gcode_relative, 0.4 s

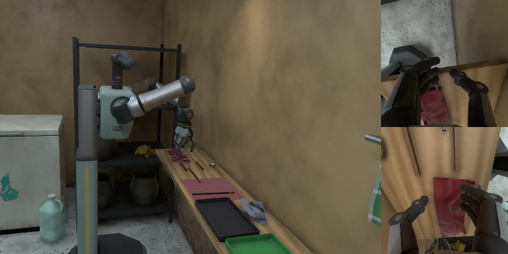R 479 -15 77, 0 0 -100, -100 2 0, 65, tips 0 -42 145, 23 40 147, 0 40 147, -23 40 147. L 531 275 18, 1 -1 -100, 97 -24 1, 19, tips 0 19 145, 23 -18 147, 0 -18 146, -23 -18 147. Base. Camera -90 -1903 691, 29 93 -23, 96 -29 6

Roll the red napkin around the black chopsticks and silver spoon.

T1 G91 G1 X0.0 Y0.0 Z0.0 A0.0 B0.0 C0.0 S65.0
T2 G91 G1 X-1.0 Y-12.9 Z-1.1 A0.0 B0.0 C0.0 S19.4
